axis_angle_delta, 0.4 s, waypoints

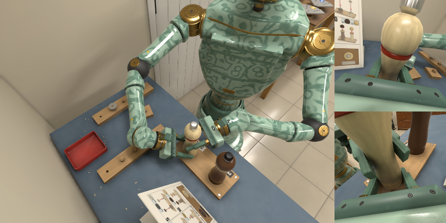R 542 -80 889, -31 83 -47, 94 35 -1, 56. L 553 -93 958, 65 -73 -21, -75 -66 0, 41. Base. Camera 863 -25 1605, -52 -24 -82, -38 92 -2

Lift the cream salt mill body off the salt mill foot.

right position: 0.0 0.0 0.0; rotation: -0.14 -0.60 0.79 0.2; gripper: 4.6
left position: -0.1 0.1 3.2; rotation: -0.10 -0.91 0.41 0.1; gripper: 3.1
base: 0.0 0.0 0.0
